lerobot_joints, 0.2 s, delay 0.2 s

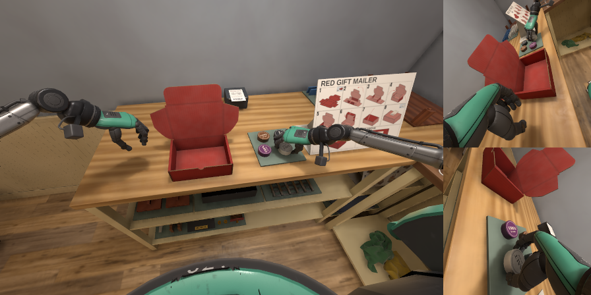R joints 44 75 -67 96 99 -25 -54, 492 -345 36, 28 -10 -95, 61 79 10, 48, tips 15 15 124, 24 77 125, 7 79 125, -9 41 58, -21 40 53. L joints 61 63 -63 100 95 -59 -32, 487 209 155, 1 0 -100, -48 88 -1, 30, tips 15 -24 124, 21 -69 125, 4 -69 125, -12 -70 121, -28 -72 110. Torso joints 370. Base. Head -9 47. Camera 89 -12 546, 66 -10 -75, -15 -99 0
{"right_j1.pos": 43.6, "right_j2.pos": 75.4, "right_j3.pos": -67.3, "right_j4.pos": 95.6, "right_j5.pos": 98.8, "right_j6.pos": -24.6, "right_j7.pos": -53.7, "right_grip.pos": 50, "right_thumb_x.pos": 14.9, "right_thumb_y.pos": 15.1, "right_thumb_z.pos": 124.0, "right_index_x.pos": 23.5, "right_index_y.pos": 77.0, "right_index_z.pos": 125.1, "right_middle_x.pos": 6.6, "right_middle_y.pos": 79.2, "right_middle_z.pos": 124.9, "right_ring_x.pos": -9.4, "right_ring_y.pos": 40.7, "right_ring_z.pos": 57.7, "right_little_x.pos": -21.2, "right_little_y.pos": 40.2, "right_little_z.pos": 52.5, "left_j1.pos": 60.9, "left_j2.pos": 62.6, "left_j3.pos": -62.8, "left_j4.pos": 100.0, "left_j5.pos": 95.2, "left_j6.pos": -59.0, "left_j7.pos": -32.4, "left_grip.pos": 31, "left_thumb_x.pos": 15.0, "left_thumb_y.pos": -24.5, "left_thumb_z.pos": 124.1, "left_index_x.pos": 21.2, "left_index_y.pos": -69.1, "left_index_z.pos": 125.3, "left_middle_x.pos": 4.2, "left_middle_y.pos": -68.9, "left_middle_z.pos": 125.2, "left_ring_x.pos": -12.4, "left_ring_y.pos": -69.8, "left_ring_z.pos": 121.5, "left_little_x.pos": -27.9, "left_little_y.pos": -71.8, "left_little_z.pos": 109.5, "t1.pos": 369.8, "forward.pos": 0.0, "left.pos": 0.0, "turn_left.pos": 0.0, "pan.pos": -8.6, "tilt.pos": 47.0}

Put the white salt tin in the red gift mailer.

{"right_j1.pos": 48.3, "right_j2.pos": 79.8, "right_j3.pos": -63.7, "right_j4.pos": 102.7, "right_j5.pos": 95.9, "right_j6.pos": -32.5, "right_j7.pos": -46.0, "right_grip.pos": 34, "right_thumb_x.pos": 15.8, "right_thumb_y.pos": 32.3, "right_thumb_z.pos": 121.0, "right_index_x.pos": 22.7, "right_index_y.pos": 69.0, "right_index_z.pos": 124.0, "right_middle_x.pos": 6.5, "right_middle_y.pos": 70.2, "right_middle_z.pos": 122.9, "right_ring_x.pos": -10.4, "right_ring_y.pos": 41.6, "right_ring_z.pos": 56.9, "right_little_x.pos": -21.5, "right_little_y.pos": 41.9, "right_little_z.pos": 50.9, "left_j1.pos": 60.9, "left_j2.pos": 62.5, "left_j3.pos": -62.8, "left_j4.pos": 99.9, "left_j5.pos": 95.2, "left_j6.pos": -59.0, "left_j7.pos": -32.4, "left_grip.pos": 31, "left_thumb_x.pos": 15.1, "left_thumb_y.pos": -24.1, "left_thumb_z.pos": 124.1, "left_index_x.pos": 21.2, "left_index_y.pos": -69.3, "left_index_z.pos": 125.3, "left_middle_x.pos": 4.2, "left_middle_y.pos": -69.1, "left_middle_z.pos": 125.2, "left_ring_x.pos": -12.5, "left_ring_y.pos": -69.8, "left_ring_z.pos": 121.5, "left_little_x.pos": -27.9, "left_little_y.pos": -71.6, "left_little_z.pos": 109.5, "t1.pos": 369.9, "forward.pos": 0.1, "left.pos": -0.2, "turn_left.pos": 0.0, "pan.pos": -8.7, "tilt.pos": 47.0}
